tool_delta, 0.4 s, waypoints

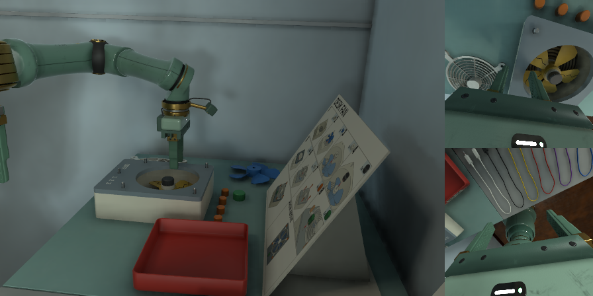R -293 191 401, 0 100 0, -37 0 -93, 110. L -104 345 935, 0 100 0, -12 0 -99, 43. Base. Camera 1205, 1 31 95, 100 -3 0

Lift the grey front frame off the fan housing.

R500500500 L499500506500500500500 B500500500
